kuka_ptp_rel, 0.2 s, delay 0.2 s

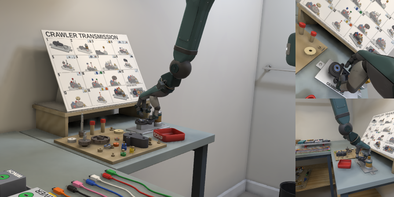R joints 14 66 99 -25 7, 622 -125 44, 7 6 -100, 94 -34 5, 17, tips 17 24 107, 17 69 108, 7 44 74. Torso joints 852. Base. Camera 125 1036 336, 39 -91 -17, -92 -40 5

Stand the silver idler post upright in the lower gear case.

PTP_REL {A1 -0.02, A2 0.68, A3 -0.41, A4 -0.27, A5 0.01}
GRIP(16.9)
